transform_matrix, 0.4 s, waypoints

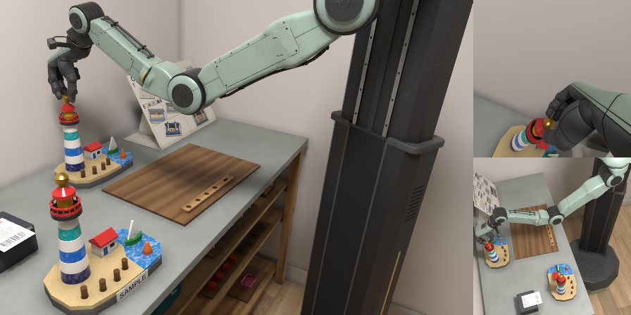R 489 -656 275, -1 -1 -100, 30 -95 0, 26, tips 18 33 148, 31 78 150, 8 79 149, -13 50 71. Base. Camera 692 549 634, -51 -74 -43, -84 54 6
matrix: 0.953 0.302 -0.006 0.489 0.302 -0.953 -0.007 -0.656 -0.008 0.005 -1.000 0.275; gripper: 0.026; thumb: 0.018 0.033 0.148; index: 0.031 0.078 0.150; middle: 0.008 0.079 0.149; ring: -0.013 0.050 0.071
base: 0.000 0.000 0.000

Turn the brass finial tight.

matrix: 0.614 0.789 -0.002 0.489 0.789 -0.614 0.002 -0.657 0.001 -0.003 -1.000 0.275; gripper: 0.028; thumb: 0.019 0.032 0.148; index: 0.031 0.079 0.149; ring: -0.013 0.049 0.079
